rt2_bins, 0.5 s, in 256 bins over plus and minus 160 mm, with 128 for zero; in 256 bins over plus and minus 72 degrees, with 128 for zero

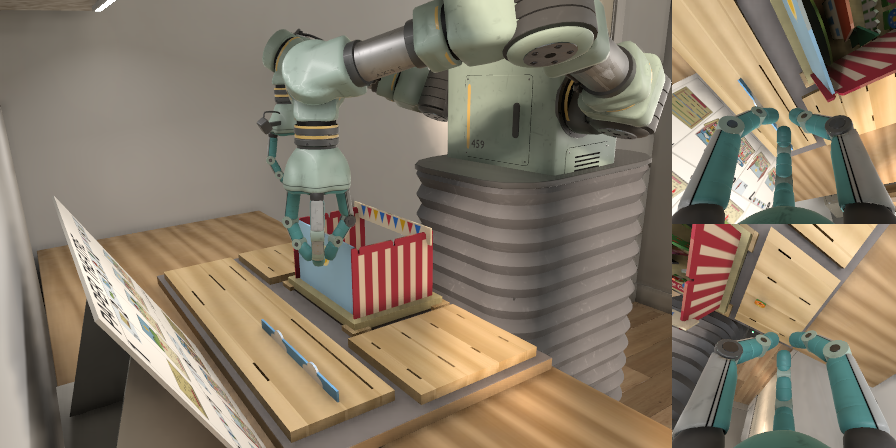R 417 -234 191, 0 0 -100, 1 -100 0, 15, tips 0 -16 147, 13 8 147, -13 7 147. L 546 99 155, 4 0 -100, -100 0 -4, 15, tips 0 16 147, 14 -8 146, -13 -8 146. Base. Camera 878 736 408, -47 -83 -28, -86 50 -4

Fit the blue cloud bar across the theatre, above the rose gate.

0 128 128 128 128 128 128 228 128 128 128 128 128 128 128 128 128 177 161 71 128 127 128 227 128 128 128 128 128 128 128 128 128 128 128 128
